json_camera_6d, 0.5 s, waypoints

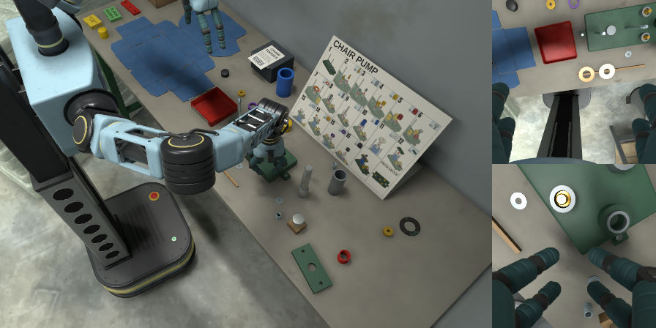R 59 4 1088, 0 55 84, 100 -7 5, 25, tips 19 -20 131, 19 20 131, -19 21 131, -19 -21 131. L -107 -344 980, -1 55 83, 48 73 -48, 112, tips 19 66 131, 19 -66 131, -19 -66 131, -19 66 131. Base. Camera 999, 0 -55 -83
{"right": {"position": [0.059, 0.004, 1.088], "rotation": [-0.080, -0.834, 0.546, 0.997, -0.065, 0.047], "gripper": 0.025, "thumb": [0.019, -0.020, 0.131], "index": [0.019, 0.020, 0.131], "middle": [-0.019, 0.021, 0.131], "ring": [-0.019, -0.021, 0.131]}, "left": {"position": [-0.107, -0.344, 0.980], "rotation": [0.878, -0.396, 0.269, 0.479, 0.732, -0.484], "gripper": 0.112, "thumb": [0.019, 0.066, 0.131], "index": [0.019, -0.066, 0.131], "middle": [-0.019, -0.066, 0.131], "ring": [-0.019, 0.066, 0.131]}, "base": [0.000, 0.000, 0.000]}

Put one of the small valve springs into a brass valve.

{"right": {"position": [0.070, 0.080, 1.053], "rotation": [0.795, -0.502, 0.341, 0.607, 0.662, -0.439], "gripper": 0.025, "thumb": [0.019, -0.020, 0.132], "index": [0.019, 0.020, 0.131], "middle": [-0.019, 0.021, 0.131], "ring": [-0.019, -0.021, 0.131]}, "left": {"position": [-0.107, -0.344, 0.979], "rotation": [0.878, -0.397, 0.268, 0.479, 0.732, -0.485], "gripper": 0.112, "thumb": [0.019, 0.066, 0.131], "index": [0.019, -0.066, 0.131], "middle": [-0.019, -0.066, 0.131], "ring": [-0.019, 0.066, 0.131]}, "base": [0.000, 0.000, 0.000]}
